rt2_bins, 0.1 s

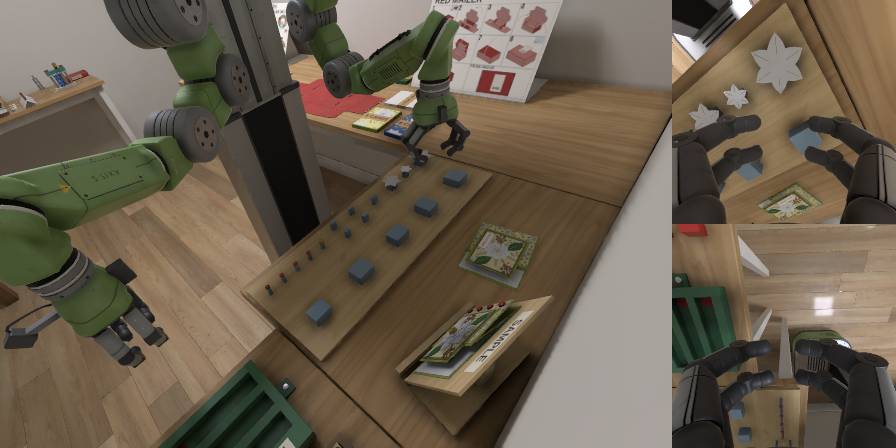R 300 -515 910, 0 4 -100, -100 -1 0, 22, tips 18 -19 131, 18 19 130, -18 19 131, -18 -19 130. L 367 163 869, 4 -2 -100, 58 81 0, 45, tips 18 31 131, 18 -31 130, -18 -31 130, -18 31 130. Base. Camera 731 -429 1312, -60 43 -67, 70 69 -18

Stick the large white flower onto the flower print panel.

0 128 128 128 128 128 128 211 128 128 128 128 128 128 128 128 128 128 128 128 120 132 128 129 128 132 163 128 128 128 128 128 128 128 128 128 128 128 128 128 128 128
